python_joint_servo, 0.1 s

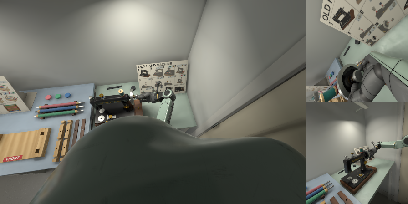R joints 38 8 81 59 -93 50, 556 -62 204, 22 98 0, 52 -12 -85, 29, tips 21 22 129, 22 88 131, 8 53 80, -14 50 72. Torso joints 821. Base. Camera 89 -23 982, 43 -17 -88, -36 -93 0
arm.servo_j([0.657, 0.147, 1.418, 1.032, -1.615, 0.867])
arm.gripper.move(0.029)
arm.move_thumb(0.021, 0.022, 0.129)
arm.move_index(0.022, 0.088, 0.131)
arm.move_middle(0.008, 0.053, 0.080)
arm.move_ring(-0.014, 0.050, 0.072)
torso.move(0.821)
base.move(0.000, 0.000, 0.000)

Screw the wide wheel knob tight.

arm.servo_j([0.682, 0.101, 1.390, 1.174, -1.478, 0.549])
arm.gripper.move(0.027)
arm.move_thumb(0.022, 0.024, 0.129)
arm.move_index(0.022, 0.089, 0.131)
arm.move_middle(0.008, 0.052, 0.088)
arm.move_ring(-0.014, 0.048, 0.078)
